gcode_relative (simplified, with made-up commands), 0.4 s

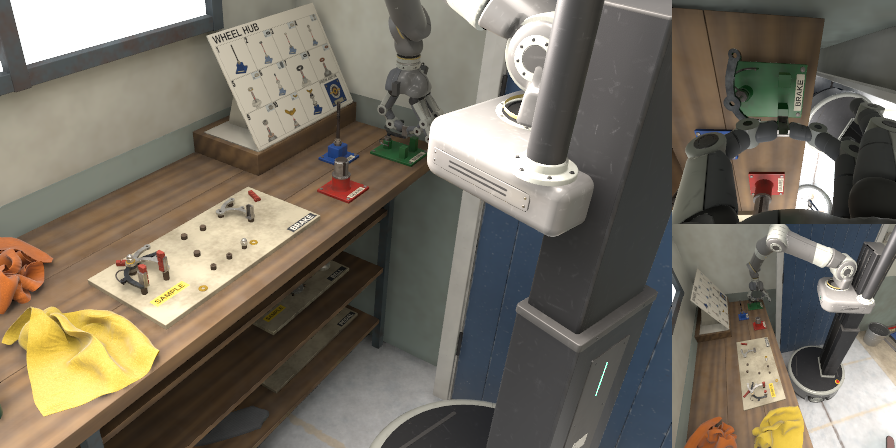R 600 -229 83, -2 -4 -100, -96 -29 3, 9, tips 0 -18 157, 30 94 176, 0 14 159, -30 98 175. Base. Camera -490 849 768, 66 -52 -54, -61 -80 2

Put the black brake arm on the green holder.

G91 G1 X-2.1 Y-0.5 Z-5.0 A0.0 B0.0 C0.0 S0.0
